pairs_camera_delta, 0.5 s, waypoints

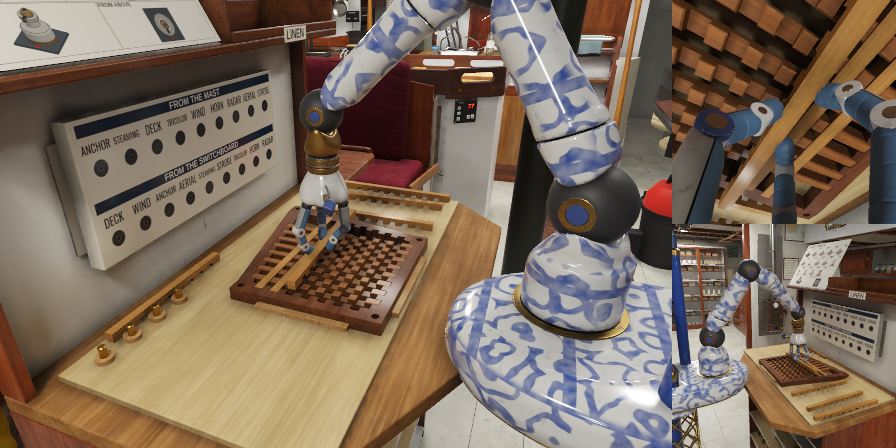R -21 35 902, 1 89 46, -92 -17 35, 35, tips 0 -9 147, 30 17 146, -29 18 147. Base. Camera 487, -2 -90 -43

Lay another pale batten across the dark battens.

position x=-2 y=+4 z=+0 rotation rx=-0.3 ry=+0.9 rz=+0.1 grip=-14 thumb thumb_x=+0 thumb_y=+9 thumb_z=-5 index index_x=-4 index_y=-7 index_z=-2 middle middle_x=+3 middle_y=-7 middle_z=-2 | base forward=+0 left=+0 turn_left=+0.0
